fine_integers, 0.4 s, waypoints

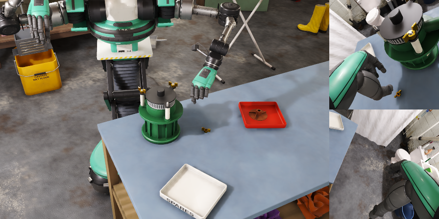R 362 -283 1241, 1 -1 -100, 100 0 1, 96, tips 15 -12 123, 21 106 124, 4 106 125, -13 107 122, -28 104 102. L 502 282 988, -1 0 -100, -70 72 0, 19, tips 15 -23 124, 15 -71 125, 6 -43 74, -10 -41 66, -21 -39 59. Base. Camera 1574 -7 1782, -78 11 -61, 13 99 1
36192,-28285,124057,22143,22148,-24,9600,1493,-1203,12306,2112,10564,12424,394,10632,12532,-1255,10668,12163,-2815,10436,10223,50177,28241,98775,11771,-29069,-6,1908,1504,-2295,12448,1484,-7080,12547,648,-4327,7415,-964,-4057,6589,-2129,-3905,5935,0,0,0

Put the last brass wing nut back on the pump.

36200,-28299,124049,22142,22149,-26,9600,1492,-1201,12307,2112,10562,12425,393,10631,12533,-1256,10666,12164,-2815,10434,10224,51751,31129,90586,18190,-25643,-5,1900,1480,-2267,12451,1484,-7071,12543,637,-4403,7434,-966,-4061,6605,-2059,-3898,5915,7,-2,1
